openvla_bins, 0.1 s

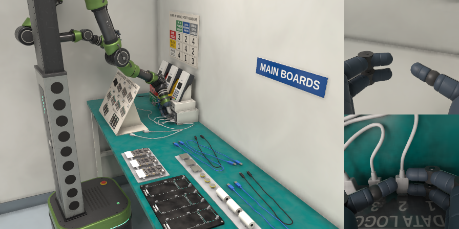R -33 20 1921, 10 91 40, -46 -32 83, 10, tips 0 -13 127, 12 14 130, -12 13 130. L -342 -517 2050, 82 -38 43, 16 87 47, 23, tips 0 20 130, 12 -20 130, -12 -19 130. Base. Camera 1557, 0 -93 -38

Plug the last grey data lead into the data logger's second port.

129 127 128 128 128 128 0 128 128 128 128 128 128 128 128 128 128 128 128 128 128 128 46 128 128 128 128 128 128 128 128 128 128 128 128
